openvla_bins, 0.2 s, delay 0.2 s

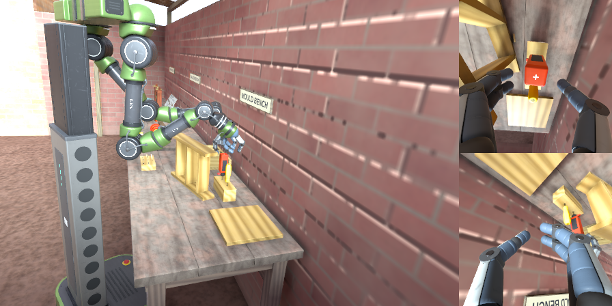R 27 -18 1308, 29 68 68, -89 -7 46, 16, tips 0 -17 145, 12 16 147, -12 16 147. L -28 -16 1618, -9 95 32, 93 -3 35, 71, tips 0 45 146, 12 -43 146, -12 -44 147. Base. Camera 745, 8 -95 -31

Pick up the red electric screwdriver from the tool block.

128 128 128 128 128 128 33 128 128 128 128 128 128 128 128 128 128 140 132 128 130 127 126 128 124 128 128 132 128 128 132 128 128 128 128
